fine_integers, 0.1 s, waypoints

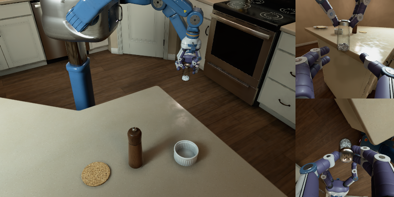R 619 -189 1060, -3 -1 -100, -97 -25 3, 23, tips 0 -19 144, 12 21 146, -12 23 146. L 611 -117 995, -1 -99 -10, -100 1 0, 64, tips 0 41 146, 12 -40 147, -12 -40 147. Camera 669 -1240 1641, -19 77 -61, 97 23 0
61904,-18947,105959,24617,-19057,-261,2348,0,-1878,14447,1152,2093,14596,-1152,2266,14614,61054,-11730,99451,12816,-12856,11534,6397,0,4107,14574,1151,-4000,14694,-1152,-4002,14694

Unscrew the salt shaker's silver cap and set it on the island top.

61891,-18942,105942,24637,-19046,-272,955,0,1185,12773,1151,-592,13405,-1152,-521,13422,61175,-12514,99510,12878,-12861,11505,5746,0,3607,14574,1151,-3500,14694,-1151,-3502,14694
